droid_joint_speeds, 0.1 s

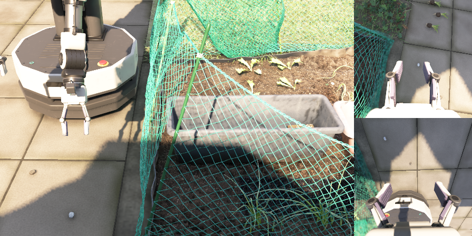R joints 121 -17 74 12 -47 7, 641 -105 467, 0 0 -100, 0 -100 0, 96. L joints 102 -11 74 43 12 -26, 742 168 331, 61 6 -79, 13 -99 2, 50. Torso joints 207. Camera 1712 480 1081, -81 -1 -58, -1 100 1

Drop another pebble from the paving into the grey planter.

[0.00, 0.00, 0.00, 0.00, 0.00, 0.00, 0.00, -0.58, -0.20, -0.68, 0.63, 0.44, -0.51, 0.48, 0.000]
